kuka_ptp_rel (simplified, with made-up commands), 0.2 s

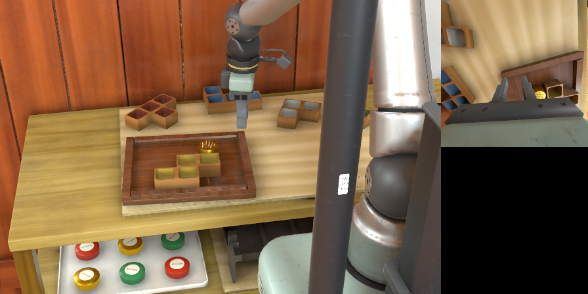R joints 12 26 42 113 -23 48 -32, 460 176 908, 0 1 -100, -96 27 0, 30. Torso joints 465. Camera -737 407 1622, 83 -13 -54, -16 -99 -1

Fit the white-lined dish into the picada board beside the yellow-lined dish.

PTP_REL {A1 3.21, A2 1.57, A3 -2.02, A4 -3.01, A5 -0.28, A6 1.04, A7 -3.10}
